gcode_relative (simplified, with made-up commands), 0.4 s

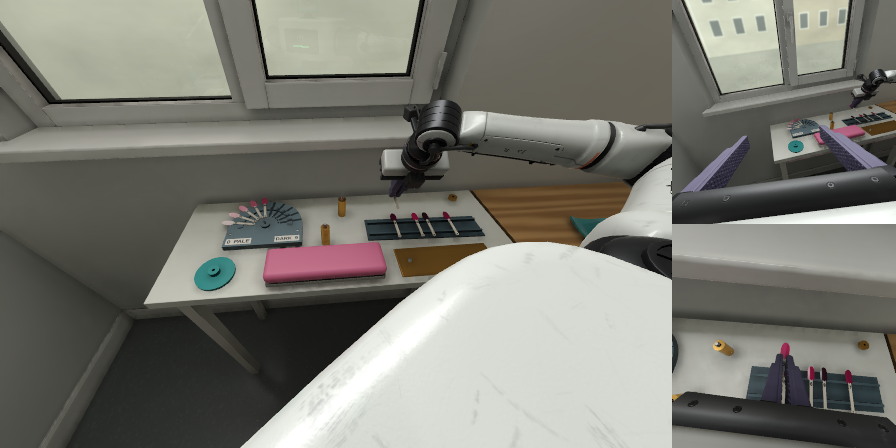R 408 -486 106, 40 -32 -86, -63 -77 0, 6. L 327 237 367, 70 -64 -33, -67 -74 2, 128. Base. Head -40 45. Camera 133 -52 469, 55 -45 -71, -64 -77 0

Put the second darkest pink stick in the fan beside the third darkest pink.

T1 G91 G1 X65.6 Y67.4 Z-0.2 A0.0 B-0.4 C-1.3 S0.0
